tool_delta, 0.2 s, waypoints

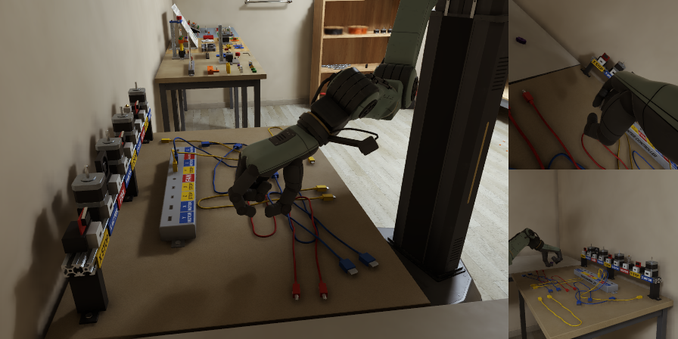R 3 372 591, -24 97 -7, -91 -25 -33, 7, tips 22 38 129, 24 75 130, 8 52 89, -13 49 80. Base. Camera 434, 0 43 90, 100 1 0

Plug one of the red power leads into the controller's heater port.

R546488510508516523500t501500500i500500500m500500500r500500499
